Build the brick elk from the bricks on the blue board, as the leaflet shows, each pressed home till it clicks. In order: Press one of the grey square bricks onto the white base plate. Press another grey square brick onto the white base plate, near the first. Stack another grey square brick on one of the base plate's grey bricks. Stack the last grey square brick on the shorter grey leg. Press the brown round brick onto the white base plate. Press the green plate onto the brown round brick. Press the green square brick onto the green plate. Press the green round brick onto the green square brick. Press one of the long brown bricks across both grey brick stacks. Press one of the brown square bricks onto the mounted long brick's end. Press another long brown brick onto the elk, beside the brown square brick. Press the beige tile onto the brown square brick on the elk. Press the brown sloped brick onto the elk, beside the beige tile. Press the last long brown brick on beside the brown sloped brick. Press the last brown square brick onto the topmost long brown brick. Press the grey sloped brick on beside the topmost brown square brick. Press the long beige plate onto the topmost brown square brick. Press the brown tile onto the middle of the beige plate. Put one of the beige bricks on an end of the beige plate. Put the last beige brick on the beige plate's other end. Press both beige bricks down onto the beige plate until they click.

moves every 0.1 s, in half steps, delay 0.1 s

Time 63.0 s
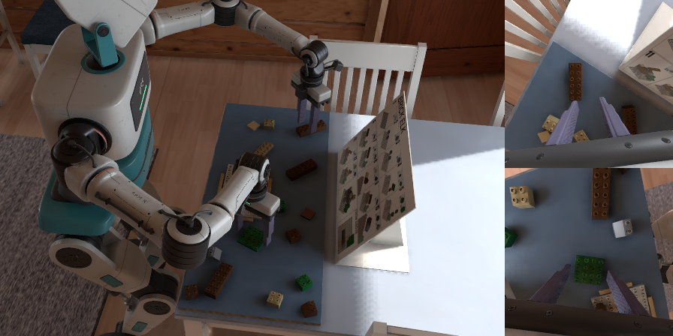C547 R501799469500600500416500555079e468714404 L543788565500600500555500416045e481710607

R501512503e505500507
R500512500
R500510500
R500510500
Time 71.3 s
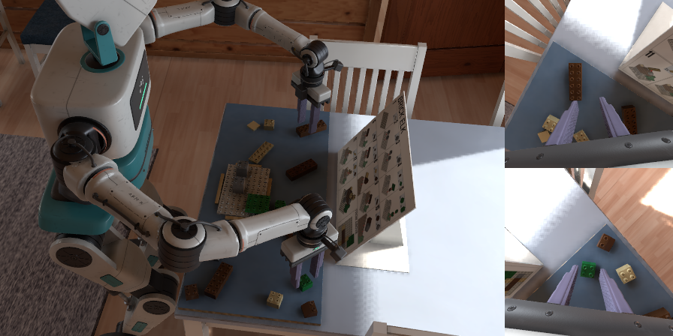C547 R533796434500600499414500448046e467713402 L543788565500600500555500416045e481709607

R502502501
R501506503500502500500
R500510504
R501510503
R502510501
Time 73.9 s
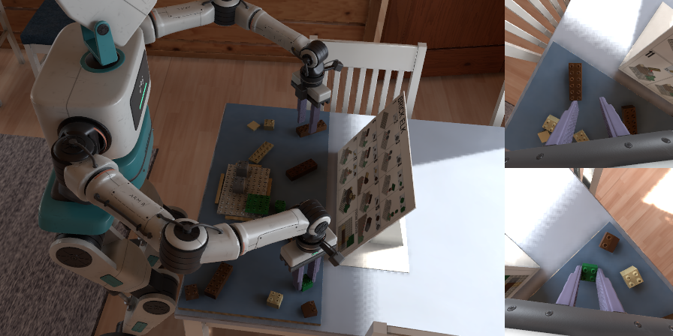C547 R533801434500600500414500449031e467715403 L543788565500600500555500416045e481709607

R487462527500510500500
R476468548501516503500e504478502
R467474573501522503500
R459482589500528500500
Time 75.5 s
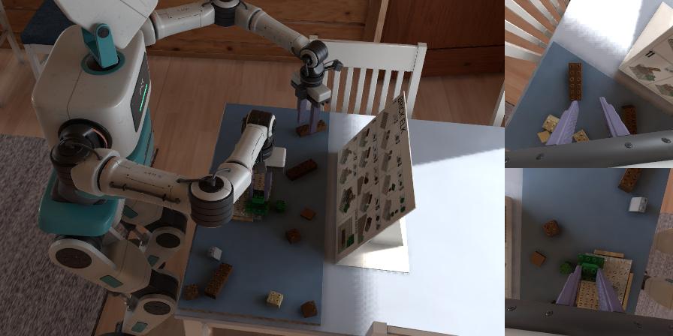C547 R505788494500600500401500514031e480708424 L543788565500600500555500416045e481710607

R499510502
hold
hold
hold
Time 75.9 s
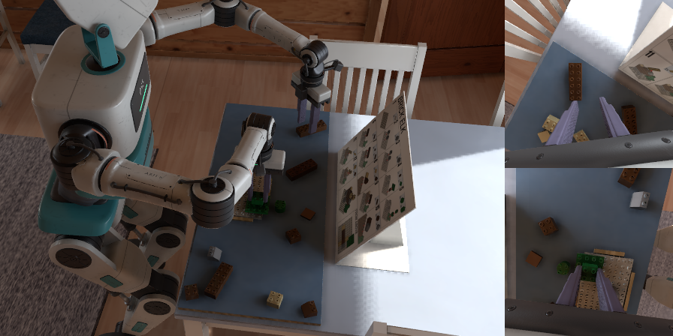C547 R505791495500600500401500514031e480710425 L543788565500600500555500416045e481710607

hold
R501502498498502499500
R500506500
R500508500
R500510500
hold
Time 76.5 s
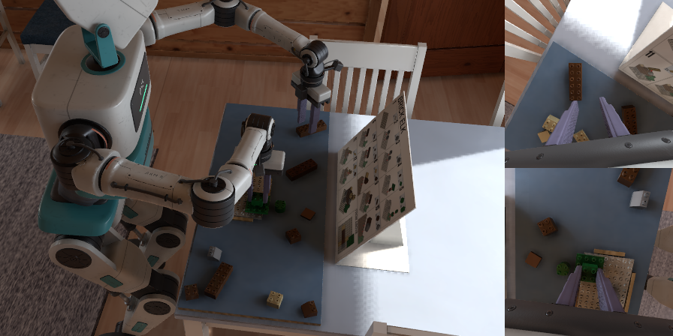C547 R505792495500600499401500515031e480710425 L543788565500600500555500416045e481710607

R500506500
R500508500
R500512500
R500516500
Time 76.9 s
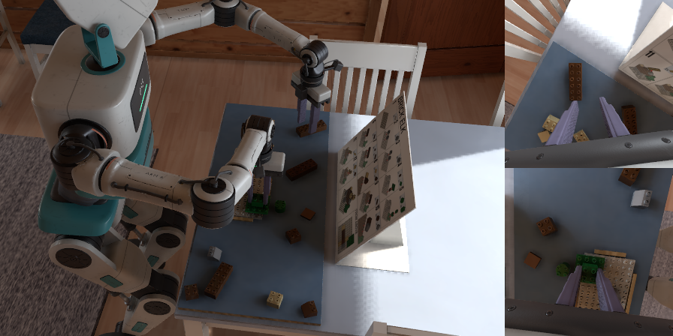C547 R505793495500600499401500515031e480711425 L543788565500600500555500416045e481710607

R500520500
hold
R498516499
hold
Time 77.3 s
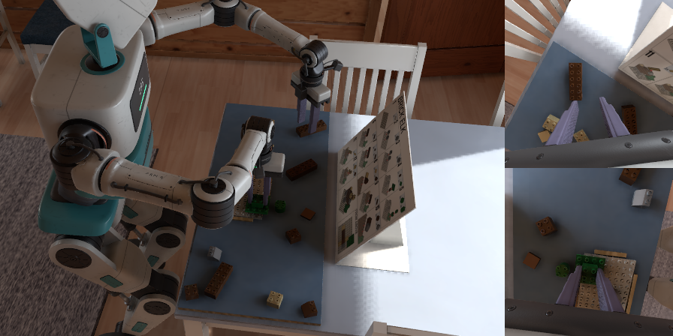C547 R505794495500600499401500515031e480711426 L543788565500600500555500416045e481710607

hold
R500508500
R500502500500500500515
hold
R500500500
hold
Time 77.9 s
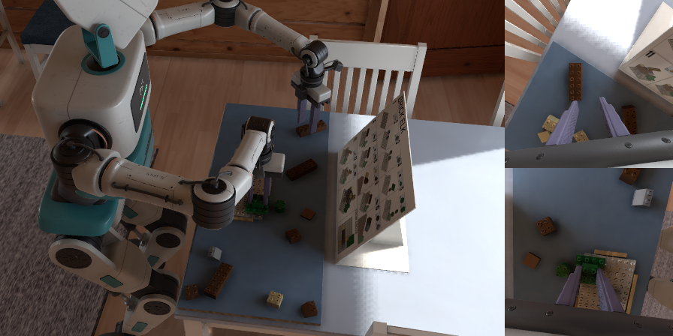C547 R505794495500600499401500515031e480711426 L543788565500600500555500416045e481710607

R500500500
hold
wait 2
R500486500
R500470500502502501500
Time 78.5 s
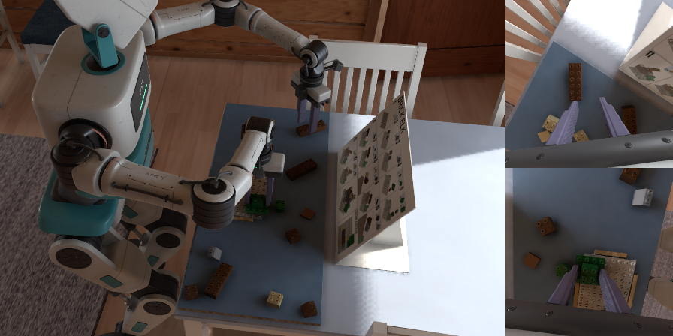C547 R505794495500600499401500515046e480711425 L543788565500600500555500416045e481710607

R502462501502506501500
R504464500500510500500
R506474501500518500500
R509486500500524500500
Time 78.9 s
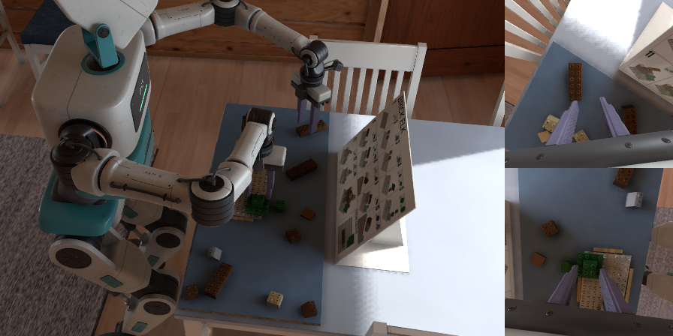C547 R505786495500600500402500521046e480708425 L543788565500600500555500416045e481710607

R513496500500530500500
R513500500500534500500
R512500502500536500500
R512500502500536500500
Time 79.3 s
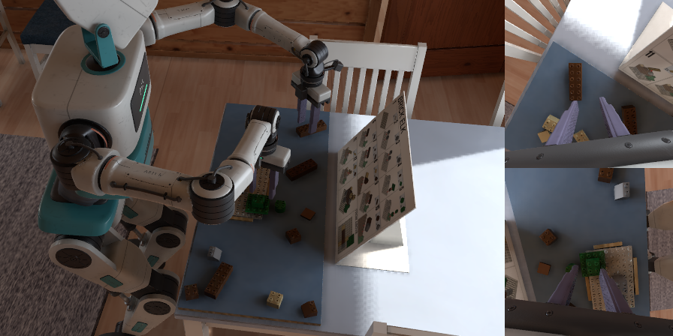C547 R508785495500600500410500543046e480707425 L543788565500600500555500416045e481710607

R512500502500536500500
R513500500500536500500
R512500499500534500500
R512500499500534500500
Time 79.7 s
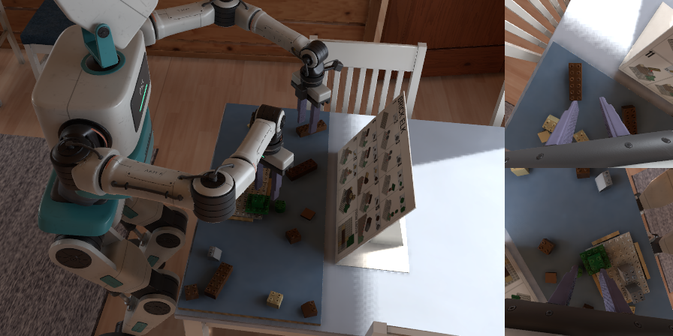C547 R511785495500600500425500566046e481707427 L543788565500600500555500416045e481710607

R513500500500536500500
R512500502500536500500
R512500502500534500500
R512502502500534500500
